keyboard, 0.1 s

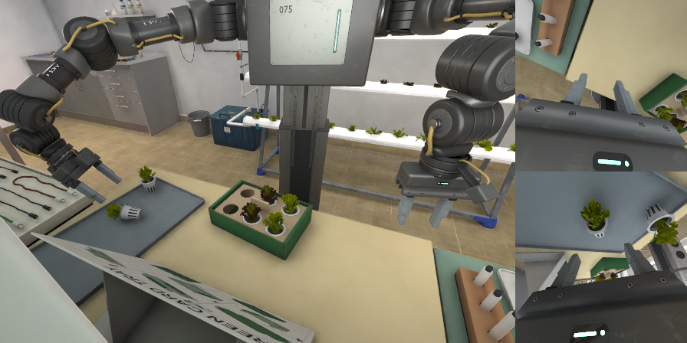R -447 414 560, 59 81 -1, 2 0 100, 80. L 307 364 356, 1 100 0, -99 1 17, 50. Base. Camera 533, -2 55 83, 100 4 0

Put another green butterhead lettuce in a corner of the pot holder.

R> a3 s1
